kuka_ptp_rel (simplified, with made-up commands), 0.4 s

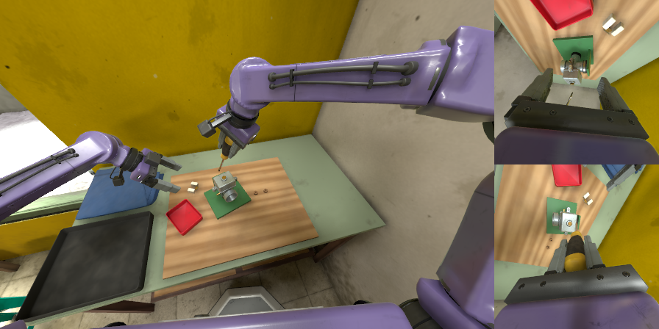R joints 148 17 55 99 -22 -64 117, 479 26 327, 24 30 -92, 60 70 38, 30. L joints 110 73 70 110 -33 -72 -35, 487 212 198, 9 -64 -76, 99 14 0, 85. Torso joints 684. Base. Camera 129 -5 639, 67 -4 -74, -7 -100 0

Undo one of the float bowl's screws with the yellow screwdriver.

R: PTP_REL {A1 -0.09, A2 -10.93, A3 -2.44, A4 -10.69, A5 10.70, A6 -9.15, A7 13.26}
R: GRIP(0.0)
L: PTP_REL {A1 0.00, A2 -0.05, A3 0.00, A4 -0.03, A5 0.00, A6 0.00, A7 0.02}
